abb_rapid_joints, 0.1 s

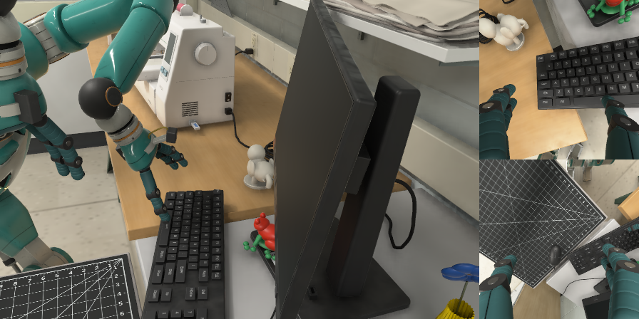R joints 150 73 -100 84 -63 97 130, 554 -251 245, 0 0 -100, 0 100 0, 126, tips 0 -75 146, 12 74 147, -12 74 147. L joints 143 42 -110 106 -92 83 19, 527 95 59, 33 38 -87, 35 -90 -26, 126, tips 0 75 145, 12 -74 147, -12 -74 147. Torso joints 328. Camera 966 -551 535, -36 81 -47, 90 43 3
T_ROB_R: MoveAbsJ [149.5,73.2,-99.6,84.2,-63.2,97.1,130.2], vmax, fine, tool0;
T_ROB_R: g_MoveTo 126.1;
T_ROB_R: Set_thumb [0.0,-74.9,145.6];
T_ROB_R: Set_index [11.5,73.6,146.7];
T_ROB_R: Set_middle [-11.5,73.6,146.7];
T_ROB_L: MoveAbsJ [142.9,41.9,-109.7,106.4,-92.1,82.7,18.7], vmax, fine, tool0;
T_ROB_L: g_MoveTo 126.1;
T_ROB_L: Set_thumb [0.0,75.1,145.4];
T_ROB_L: Set_index [11.5,-74.0,146.6];
T_ROB_L: Set_middle [-11.5,-74.0,146.6];
Set_torso [327.9];

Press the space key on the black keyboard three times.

T_ROB_L: MoveAbsJ [141.8,41.4,-110.1,106.4,-93.3,82.1,19.6], vmax, fine, tool0;
